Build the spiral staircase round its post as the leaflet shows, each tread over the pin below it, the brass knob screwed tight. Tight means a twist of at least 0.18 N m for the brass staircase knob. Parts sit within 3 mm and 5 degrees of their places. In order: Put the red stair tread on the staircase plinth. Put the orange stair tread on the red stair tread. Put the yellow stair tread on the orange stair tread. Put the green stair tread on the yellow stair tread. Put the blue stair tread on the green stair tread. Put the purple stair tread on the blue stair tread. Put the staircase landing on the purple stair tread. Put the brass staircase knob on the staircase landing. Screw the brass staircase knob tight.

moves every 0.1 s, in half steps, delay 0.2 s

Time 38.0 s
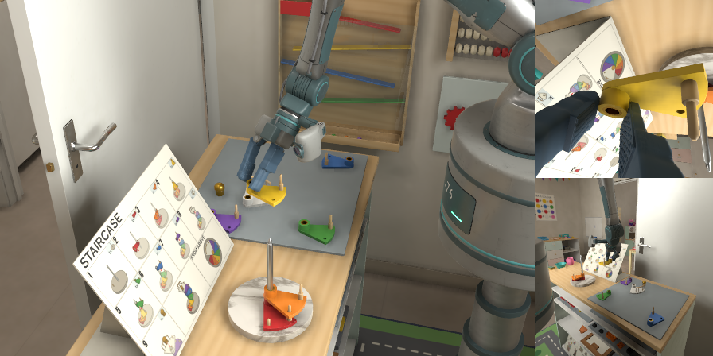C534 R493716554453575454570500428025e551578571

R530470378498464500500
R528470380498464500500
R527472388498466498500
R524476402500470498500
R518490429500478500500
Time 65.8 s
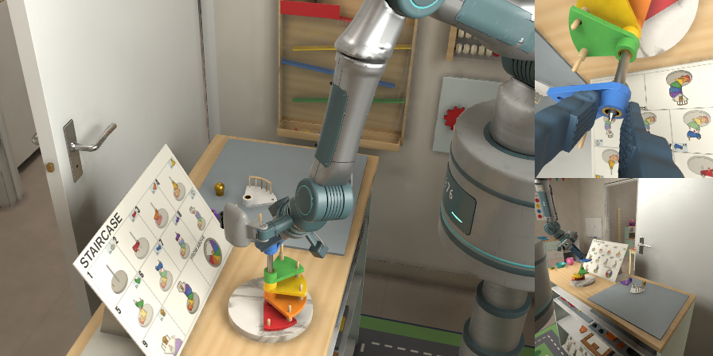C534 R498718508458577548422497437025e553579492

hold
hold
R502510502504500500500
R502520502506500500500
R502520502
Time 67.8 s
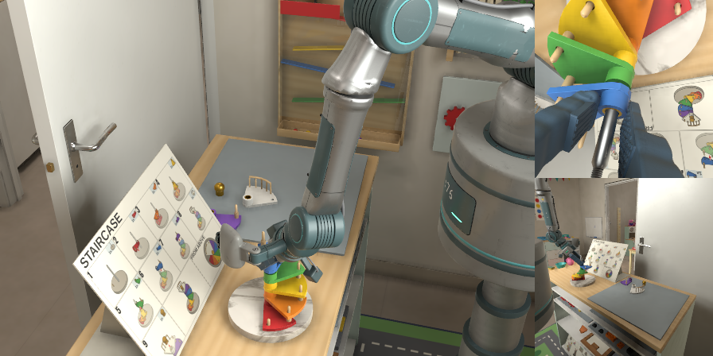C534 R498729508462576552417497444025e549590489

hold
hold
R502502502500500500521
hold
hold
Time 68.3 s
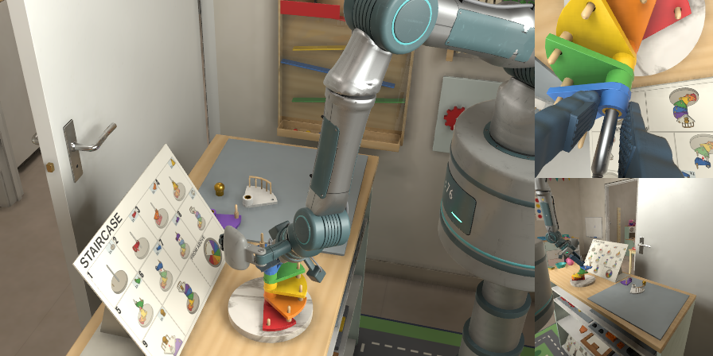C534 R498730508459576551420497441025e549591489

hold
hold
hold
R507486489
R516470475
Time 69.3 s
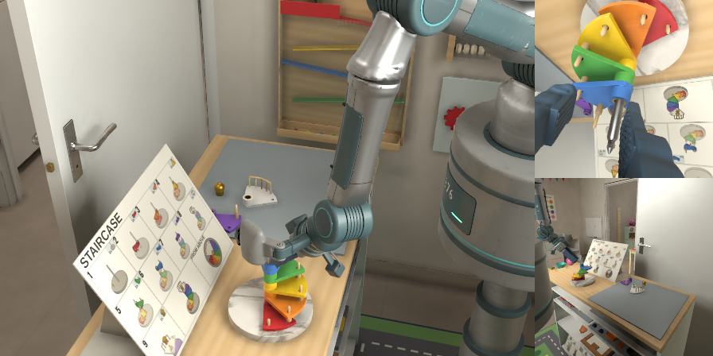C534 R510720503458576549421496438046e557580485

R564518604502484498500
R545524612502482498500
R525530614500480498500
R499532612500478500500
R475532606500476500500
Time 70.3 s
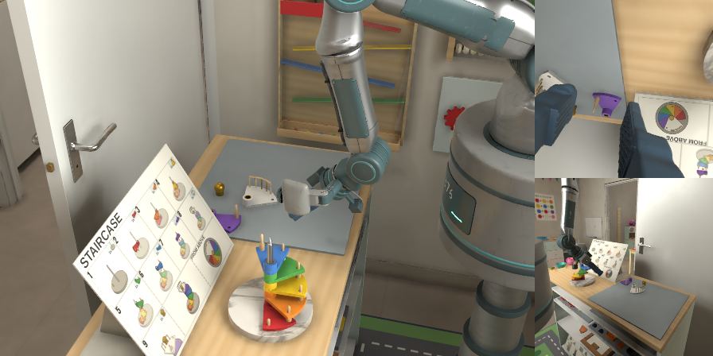C534 R513732555443576533449499414046e537590530

R421524562502480502500
R417522555502482502500
R415522551500482500500
R418520549500482500500
R422520546500484500500
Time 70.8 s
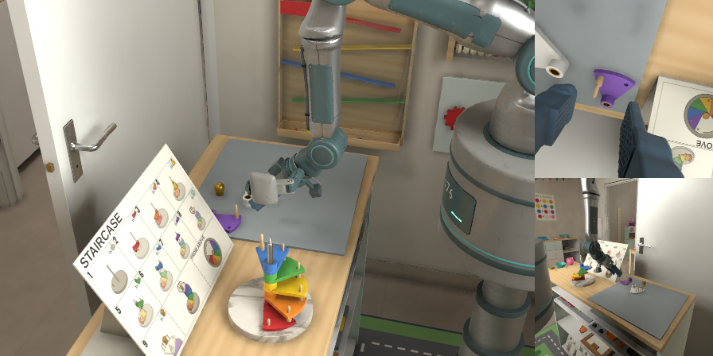C534 R490739573438575523465500406046e537596555

R437514535500488502500
R456510522500492502500
R479504510
R494502501500498500500
hold
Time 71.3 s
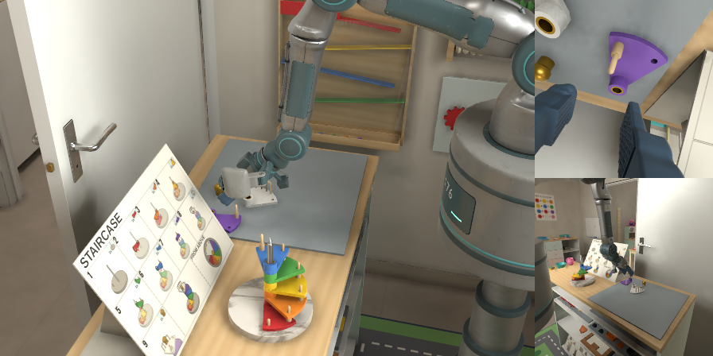C534 R473743583436575516476500403046e537603565

hold
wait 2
R502500494
R503500492
hold
hold
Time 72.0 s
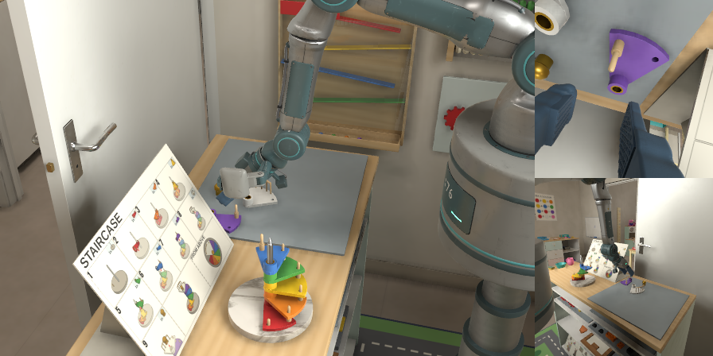C534 R473743583436575515477500403046e537603565

hold
R492510499
R482520502500500500497
R472530504
R465536505500500500497
R465538505
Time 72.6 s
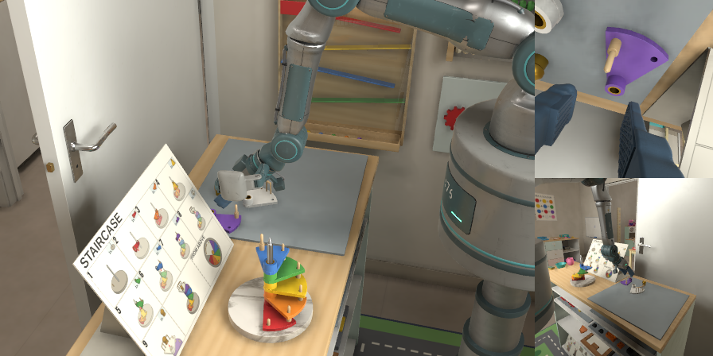C534 R471745583436575515477500403044e537606565

R469538507500500500496
R479532506
R490524505
R496512502
hold
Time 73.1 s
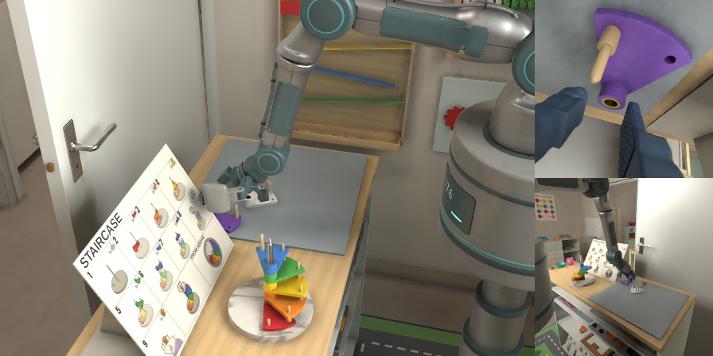C534 R462755585436575515477500403037e534619565

hold
R502500500502500502463
hold
R502500498500500500500
hold
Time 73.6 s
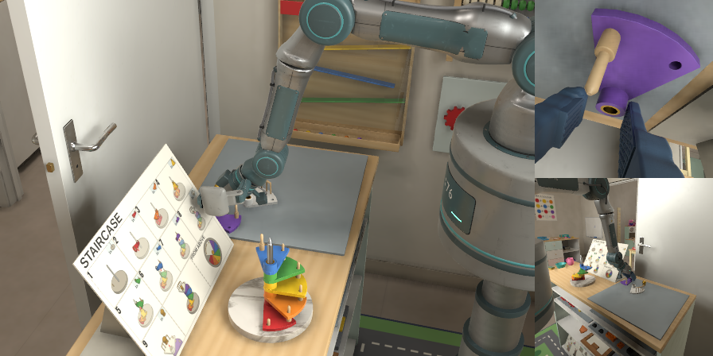C534 R461756585436575515477500403037e534619565

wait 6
R502500500
hold
R502500500
hold
hold
R502478498
R504456496
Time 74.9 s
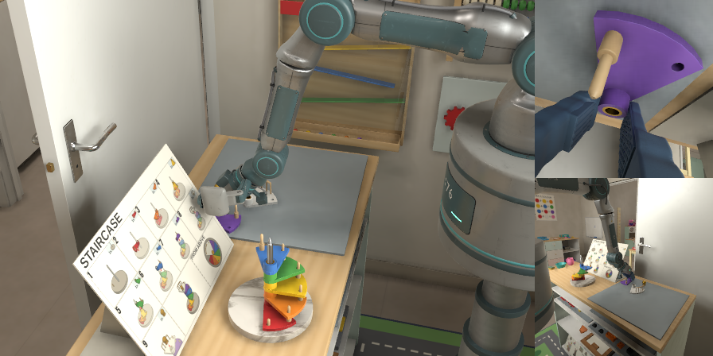C534 R461756585436575515477500403025e534619565

R513436493506492495500
R525426486515480485500
R546434472525462470500
R568452457530448454500
R583460447514456447500
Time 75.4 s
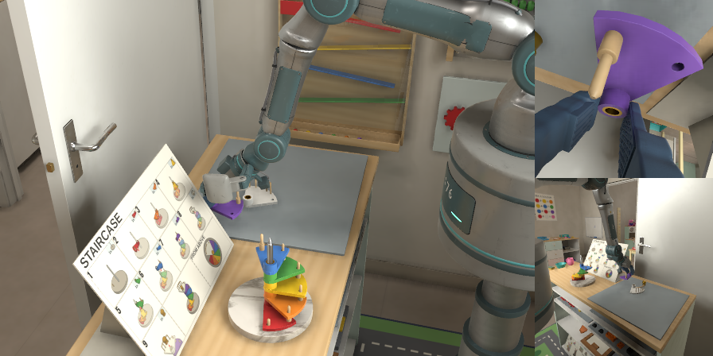C534 R464744584438577515484506402025e536606564

R590458437497474444500
R594452430491476441500
R591450421493464439500
R577454424493436445500
R562462435492410455500
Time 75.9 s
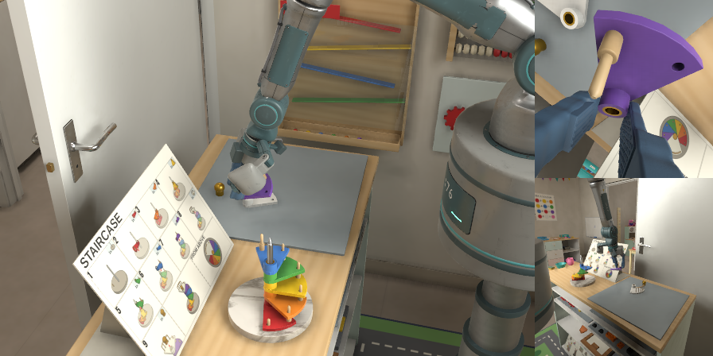C534 R485731570474596506524513404025e542584556

R551464436481398462500
R546464432473396468500
R538462429462400475500
R530464426451406482500
R523464422441412491500
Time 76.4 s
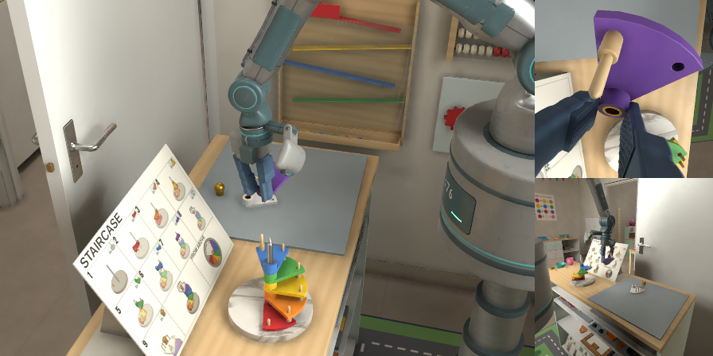C534 R501719551514599492586484452025e544577548

R519464417432416498500
R519460411427420506500
R518458407427426512500
R514470423445448509500
R510490447470470503500
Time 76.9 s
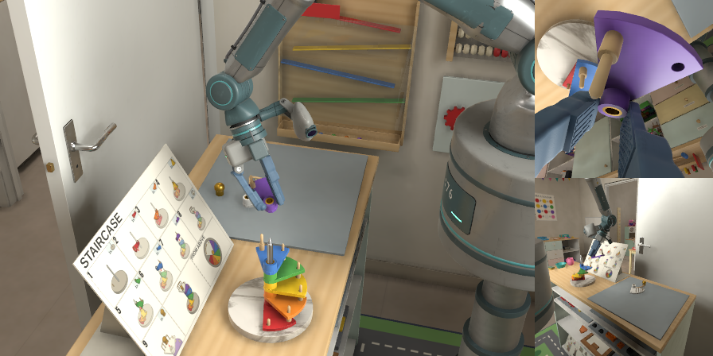C534 R507709530538585463588479543025e542581546

R508500471486488501500
hold
hold
hold
hold
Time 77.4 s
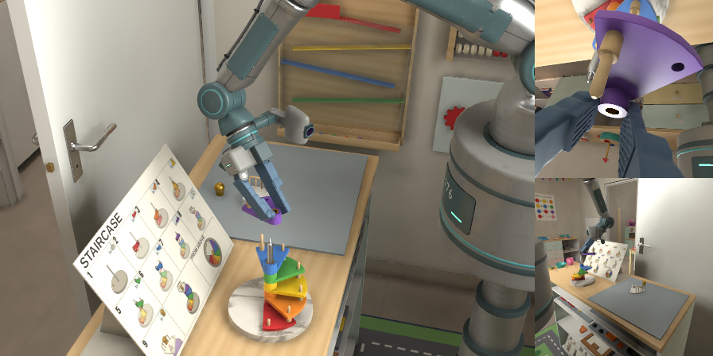C534 R509705518546575452573499568025e540584543

hold
R516502503
R529504508500498502500
R531504509
R527502508
R518502505
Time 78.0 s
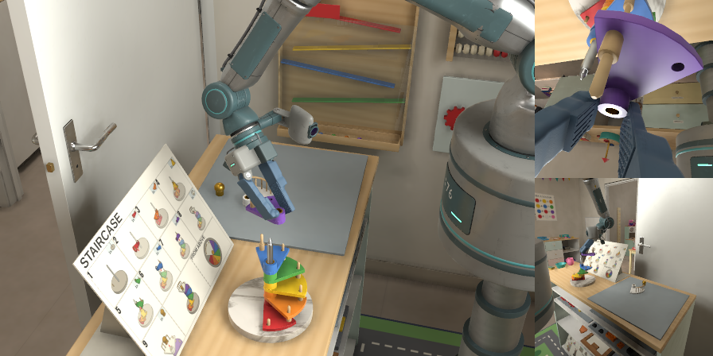C534 R512705519546575452573499569025e541582544

hold
hold
R502502498
hold
hold
hold
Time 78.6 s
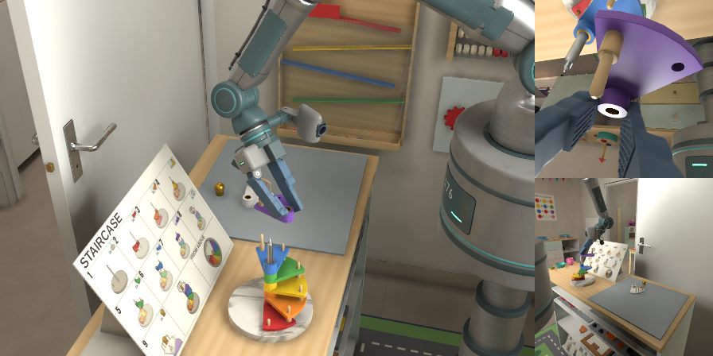C534 R515705520546575453573499569025e542581544

hold
R504502500
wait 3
R491500485
R482500470
R479502462
R477504462
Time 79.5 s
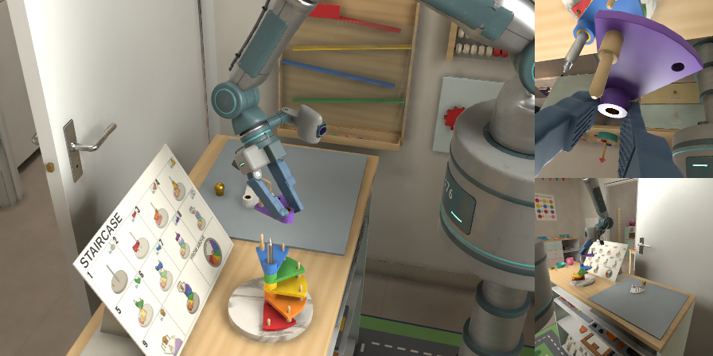C534 R515705519546575452573499569025e542581544

R475502462
R477502464
R486508475
R495516488
R498522498
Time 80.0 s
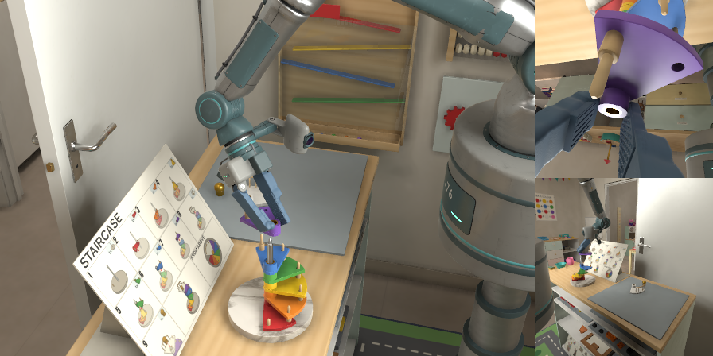C534 R508706508546575453572499569025e539586537

R502526500
R504528500
R502528500
R502530500
R504532498
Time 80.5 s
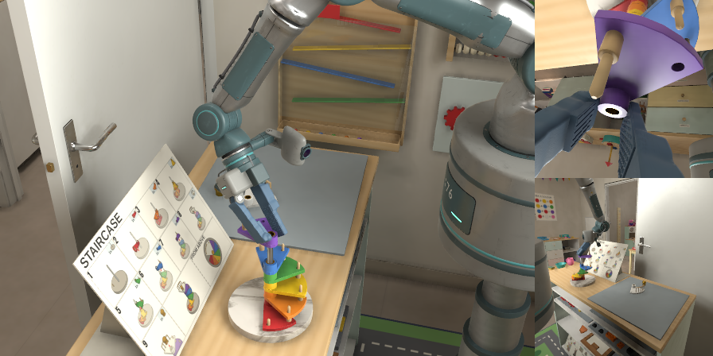C534 R507711507546575452572499569025e537590537

R504518498
R504506496
hold
hold
R504506498500496498500
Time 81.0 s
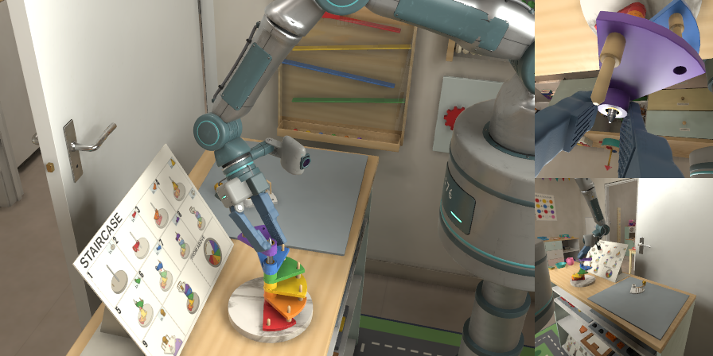C534 R507717508546575453573499569025e536593537

R504512500498494496500
R502514500
R502512500
hold
R504504498500504500500
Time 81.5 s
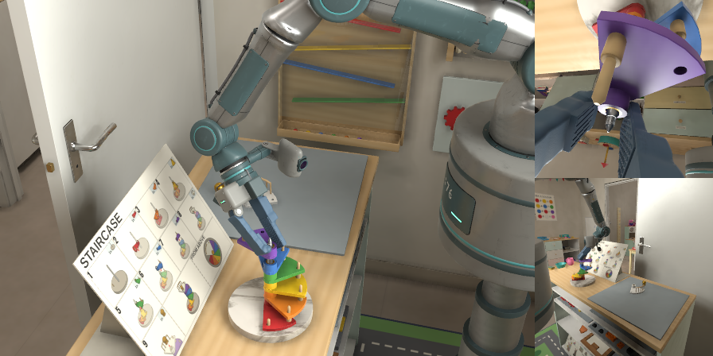C534 R507719508548574453571498571025e534597537

R504504498498506500500
R504504498498508500500
R502504498500508500500
R502506498500506500500
R502508498500506500500
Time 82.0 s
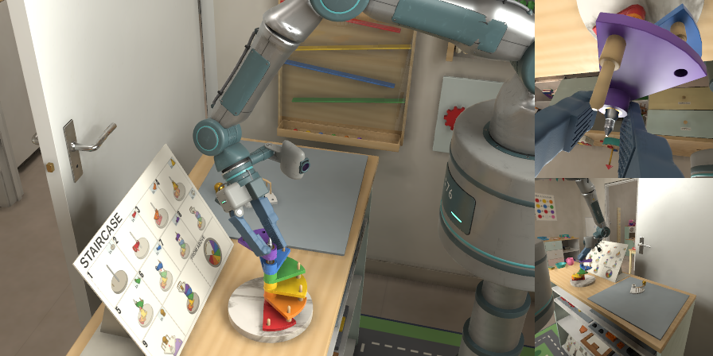C534 R507719508546574451573499568025e534596537

R502510498
R502516498
R502522498500500500500
R504528500498492500500
R504532500498486500500
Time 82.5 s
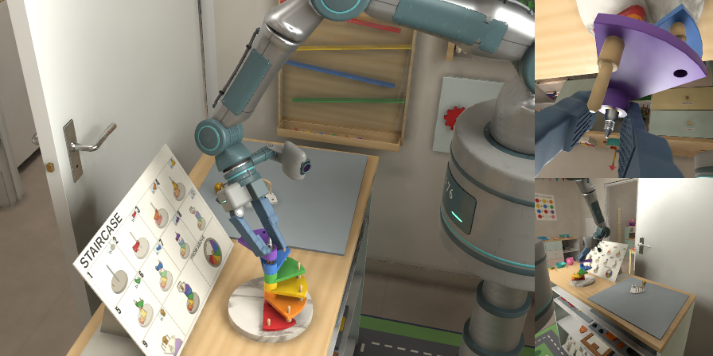C534 R507720508545574450574499567025e534597538

hold
R504506500502496500500
hold
hold
R504506498502500500521
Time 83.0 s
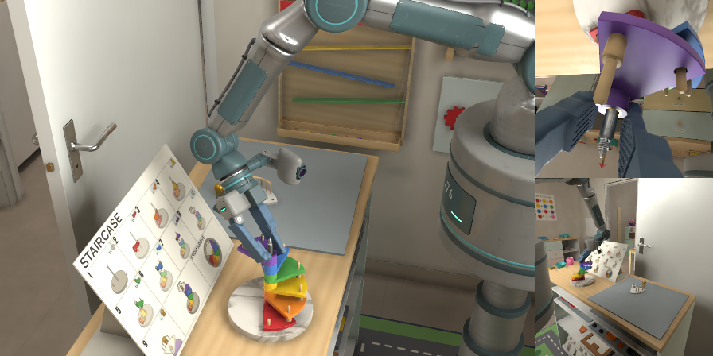C534 R507723508549573453570500572025e533601537

hold
hold
hold
hold
hold
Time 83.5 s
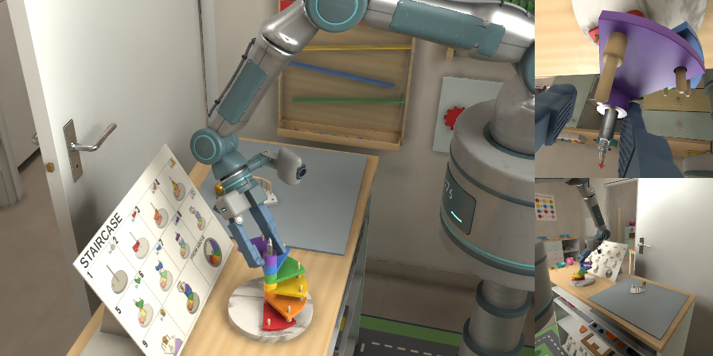C534 R507724508549574453570499572046e533601537

R493490511
R480474528
R458458547508510503500
R447456556520524506500
R445476558544548508500
R451500554566568505500
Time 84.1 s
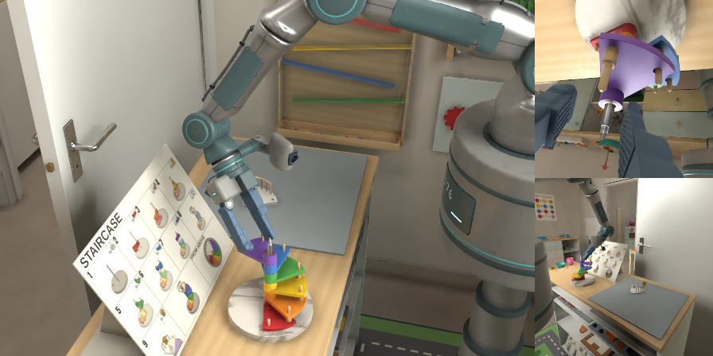C534 R500717516546576454573497568046e534599540

R457514553570580504500
R461522555564584503500
R465524557553588508500
R469526556545592514500
R475526558535598519500
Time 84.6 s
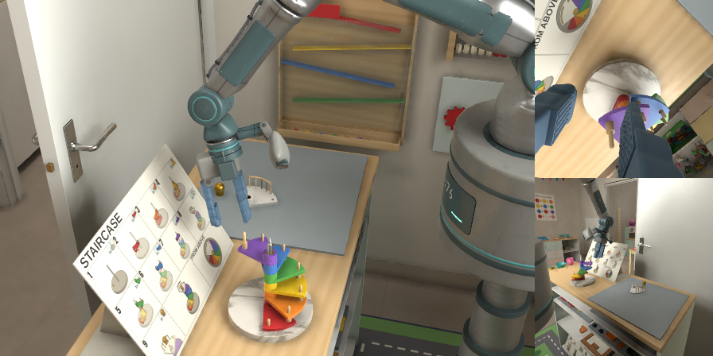C534 R487718531520596481598479498046e538587540

R481526561524604524500
R485526561514608527500
R491528561505604533500
R498532576501582540500
R506536591500558546500
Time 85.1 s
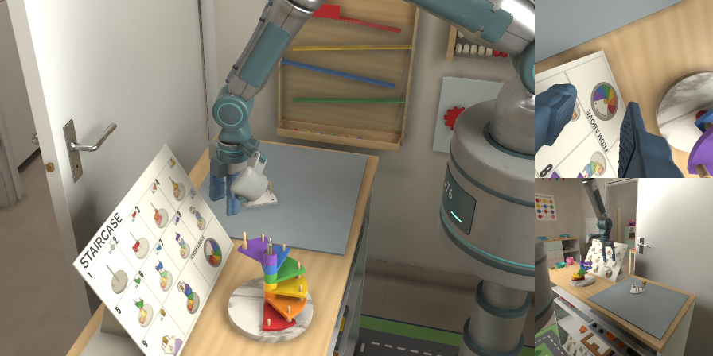C534 R481725548492600499553503415046e540583542

R516538596502544548500
R522536592504544547500
R525532588501564540500
R527530583495588536500
R529532585495598532500
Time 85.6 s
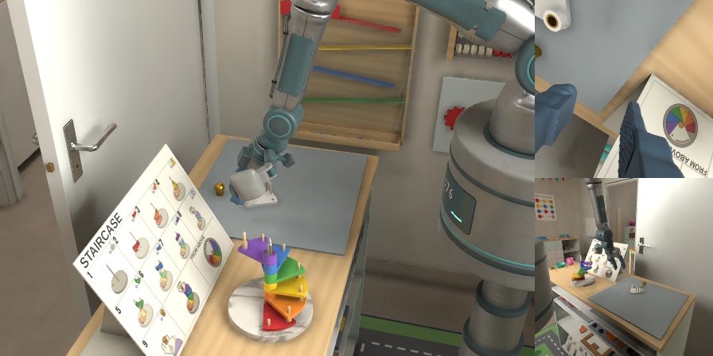C534 R483734572456589513497513401046e541586555

R533532587502594530500
R530528573506574523500
R524520550507550515500
R514510525505526506500
R507506509504508502500
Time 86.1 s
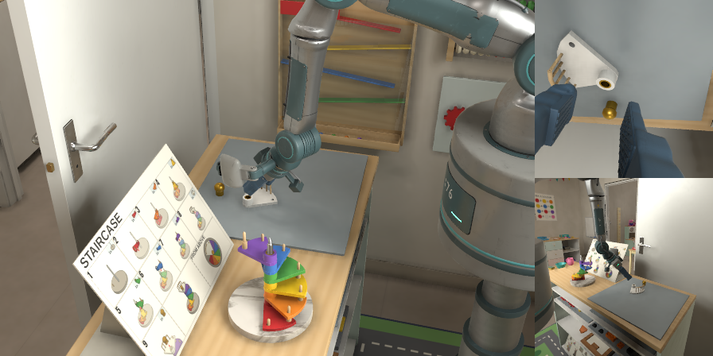C534 R490742593457577546427500432046e537599558

hold
R504500498502500500500
R502500498
hold
hold
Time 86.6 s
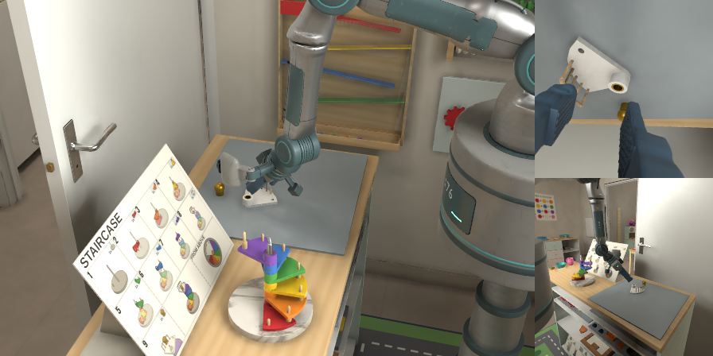C534 R491742595459576551422500437046e536601557

hold
R493516509
R482534521500500500496
R473548530
R471550532500500500491
R480546526
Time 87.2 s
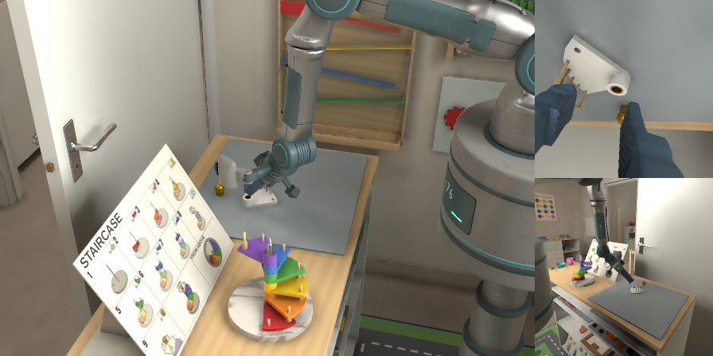C534 R489746597459576551422500437046e535605559

R491536517
R497520508
hold
R502500498500500502463
hold
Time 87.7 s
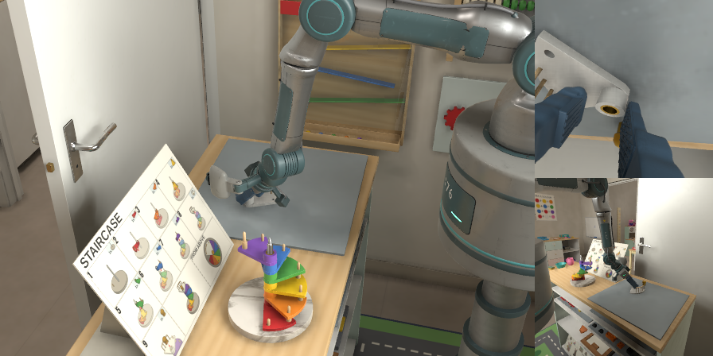C534 R483757604459576551422501437037e534617563

hold
hold
hold
hold
R502476498
R502450494500498500500
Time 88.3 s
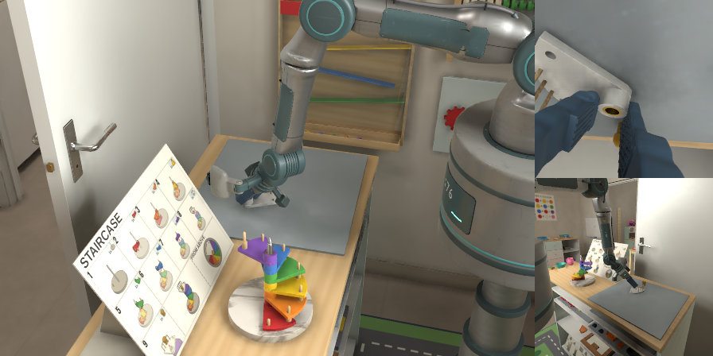C534 R483757604459575551422500437025e534617563

R504428476500486500500
R508420452502472498500
R513428419500452498500
R517442391496436496500
R520452377492426497500
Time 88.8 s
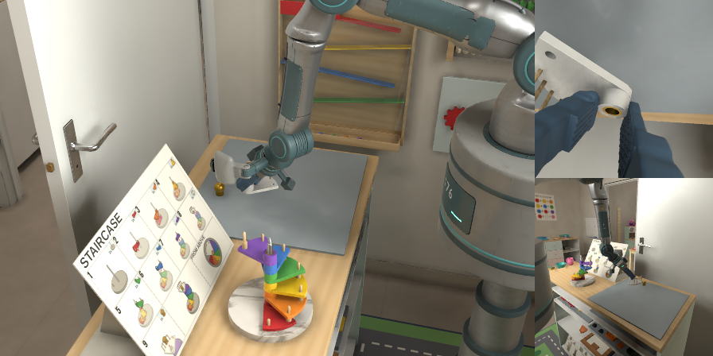C534 R484740596452575545432501426025e536602561

R523454373488420499500
R525454374486418501500
R524454376484420503500
R524456378484418505500
R526454378485416507500
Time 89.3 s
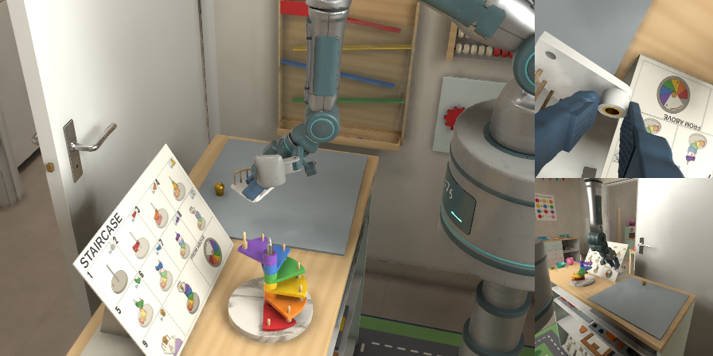C534 R490725561437577494503494400025e544583561

R530454378489412507500
R534454378494408505500
R536454379500406506500
R538452381503404506500
R535456389509412507500
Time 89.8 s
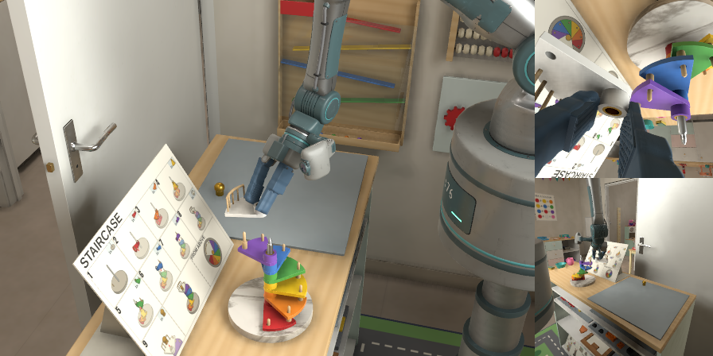C534 R497714531456573447569491428025e547576560

R532462402511424509500
R524478426507448507500
R516494451502474502500
R506502476500490500500
hold
